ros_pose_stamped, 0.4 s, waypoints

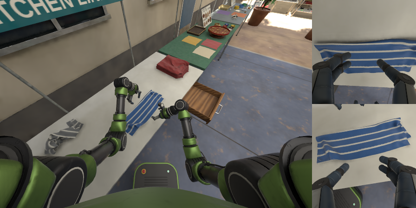R 512 -7 902, 43 48 -77, 74 -67 0, 70, tips 0 -44 146, 12 43 146, -12 42 147. L 634 172 923, -3 2 -100, 74 -67 -4, 60, tips 0 39 146, 12 -38 147, -12 -38 147. Base. Head 0 55. Camera 106 -1 1613, 57 0 -82, 0 -100 0
right_pose: {position: {x: 0.5116, y: -0.0074, z: 0.9017}, orientation: {x: -0.859, y: -0.381, z: -0.312, w: 0.141}}
right_gripper: {position: 0.0701}
right_thumb: {thumb_x: 0.0000, thumb_y: -0.0442, thumb_z: 0.1458}
right_index: {index_x: 0.0115, index_y: 0.0434, index_z: 0.1464}
right_middle: {middle_x: -0.0115, middle_y: 0.0425, middle_z: 0.1467}
left_pose: {position: {x: 0.6335, y: 0.1721, z: 0.9229}, orientation: {x: -0.913, y: -0.407, z: 0.010, w: 0.017}}
left_gripper: {position: 0.0597}
left_thumb: {thumb_x: 0.0000, thumb_y: 0.0391, thumb_z: 0.1458}
left_index: {index_x: 0.0115, index_y: -0.0379, index_z: 0.1466}
left_middle: {middle_x: -0.0115, middle_y: -0.0376, middle_z: 0.1466}
base: {forward: 0.0000, left: 0.0000, turn_left: 0.000}
head: {pan: 0.000, tilt: 0.960}

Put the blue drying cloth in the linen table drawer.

right_pose: {position: {x: 0.5119, y: -0.0069, z: 0.9016}, orientation: {x: -0.859, y: -0.381, z: -0.312, w: 0.140}}
right_gripper: {position: 0.0705}
right_thumb: {thumb_x: 0.0000, thumb_y: -0.0445, thumb_z: 0.1458}
right_index: {index_x: 0.0115, index_y: 0.0429, index_z: 0.1463}
right_middle: {middle_x: -0.0115, middle_y: 0.0428, middle_z: 0.1467}
left_pose: {position: {x: 0.6461, y: 0.1695, z: 0.8048}, orientation: {x: -0.917, y: -0.399, z: 0.009, w: 0.016}}
left_gripper: {position: 0.0602}
left_thumb: {thumb_x: 0.0000, thumb_y: 0.0393, thumb_z: 0.1458}
left_index: {index_x: 0.0115, index_y: -0.0383, index_z: 0.1466}
left_middle: {middle_x: -0.0115, middle_y: -0.0380, middle_z: 0.1466}
base: {forward: 0.0000, left: 0.0001, turn_left: 0.000}
head: {pan: -0.001, tilt: 0.957}
